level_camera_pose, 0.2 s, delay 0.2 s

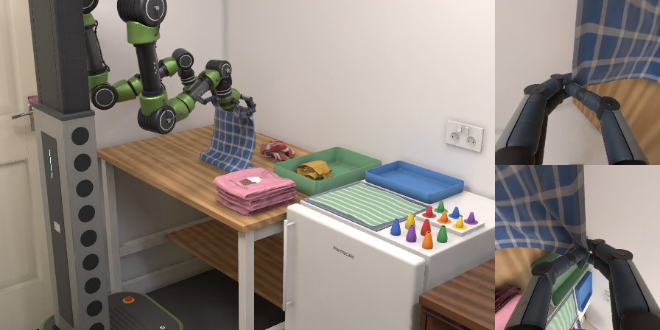R 5 704 2647, 65 57 51, 44 -82 36, 0, tips 0 4 141, 12 11 146, -12 12 146. L -143 700 2839, 65 57 50, -45 82 -35, 0, tips 0 -9 139, 12 -11 148, -12 -11 147. Base. Camera 956, 0 33 94, 100 0 0
R501676912565557551544418536000t500500500i500500500m500500500 L464675960565557550455582465000t500500500i500500500m500500500 B500500500

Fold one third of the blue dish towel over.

R502677912565557551544418536000t500521485i500475487m500475487 L464676960565557551455582465000t500482486i500527485m500527485
